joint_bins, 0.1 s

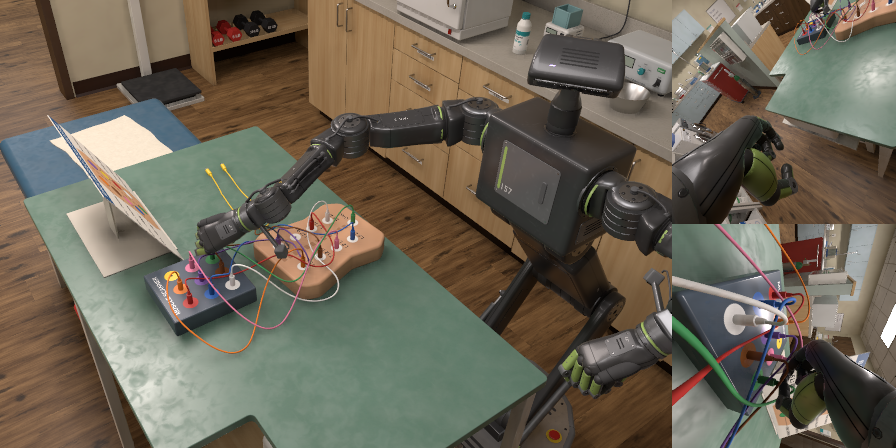R joints 86 31 -95 54 36 -61 19, 716 -386 984, 8 -72 -69, 99 11 0, 0, tips 16 37 106, 20 48 107, 6 45 63, -10 43 56, -22 42 51. L joints 79 90 -56 101 109 -78 -23, 405 431 1108, 0 0 -100, -82 58 0, 12, tips 18 -28 106, 17 -66 108, 6 -44 74, -10 -41 66, -21 -39 60. Torso joints 428. Base. Camera 1148 743 1989, -45 -64 -62, -82 57 1

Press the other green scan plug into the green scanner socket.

128 128 128 128 128 128 128 0 128 128 128 128 128 128 128 128 128 128 128 128 128 128 128 128 128 128 128 128 128 128 32 128 128 128 128 128 128 128 128 128 128 128 128 128 128 128 128 128 128 128
